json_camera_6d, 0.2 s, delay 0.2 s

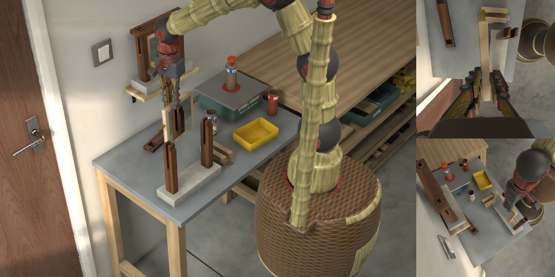R -120 -123 1951, 2 76 64, 81 37 -46, 16. Camera 1485, 0 -78 -63
{"arm": {"position": [-0.120, -0.123, 1.951], "rotation": [0.593, -0.528, 0.608, 0.805, 0.371, -0.463], "gripper": 0.016}}

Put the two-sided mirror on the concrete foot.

{"arm": {"position": [-0.114, -0.102, 1.933], "rotation": [0.678, -0.472, 0.564, 0.735, 0.424, -0.529], "gripper": 0.000}}
